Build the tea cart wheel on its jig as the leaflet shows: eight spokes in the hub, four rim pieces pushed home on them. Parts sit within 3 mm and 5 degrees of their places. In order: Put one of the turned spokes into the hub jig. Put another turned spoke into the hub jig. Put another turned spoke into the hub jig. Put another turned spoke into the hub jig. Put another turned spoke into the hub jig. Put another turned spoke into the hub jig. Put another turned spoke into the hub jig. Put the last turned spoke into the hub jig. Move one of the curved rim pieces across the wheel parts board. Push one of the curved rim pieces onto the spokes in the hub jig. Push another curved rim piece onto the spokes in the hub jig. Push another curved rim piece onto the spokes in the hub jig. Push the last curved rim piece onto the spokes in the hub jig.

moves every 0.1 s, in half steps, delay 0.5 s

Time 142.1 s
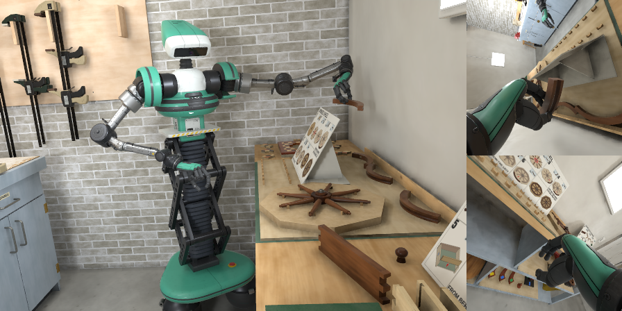C513 R457622629534591477590461480026t515526624i524567625m506567625r490540566l479539560e343566672 L632547692530583453586497551018t515469624i524436625m506437625r490458556l478458551e564525741

L485484483496498500500
L472476468493498500500
R500498500 L460466454490496499500e493540520
L443460441489496497500e490544527
L430456434486496496500e488546523
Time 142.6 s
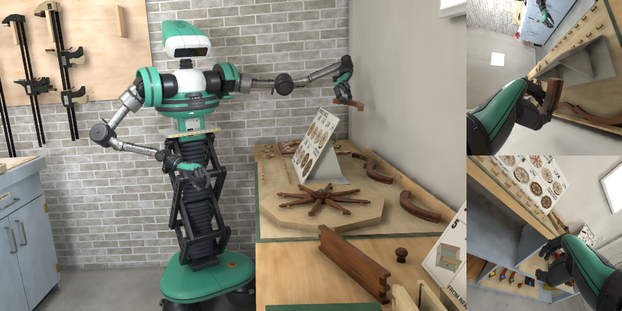C513 R457622629534591477590461479026t515526624i524567625m506567625r490540566l479539560e343566672 L632547691530583453586497551018t515469624i524436625m506437625r490458556l478458551e564526741

L417462433486498496500
L412470436487498498500
L407484443489500497500
L404498450493502495500
L401516460497504495500
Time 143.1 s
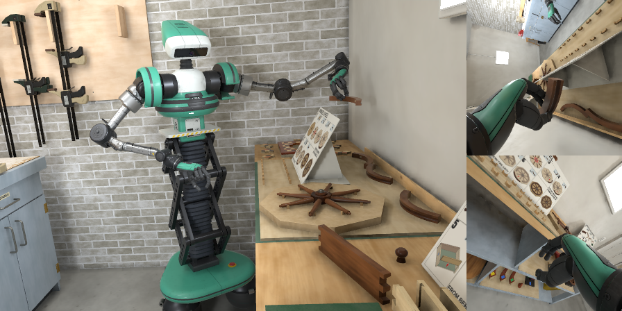C513 R457622629534591477590461479026t515526624i524567625m506567625r490540566l479539560e343566672 L622539680533579449584499554018t515469624i524436625m506437625r490458556l478458551e561536746

L399530469499506494500
L403546476501508495500
L407558480505508493500
L413568481508510493500
L417574481508510493500
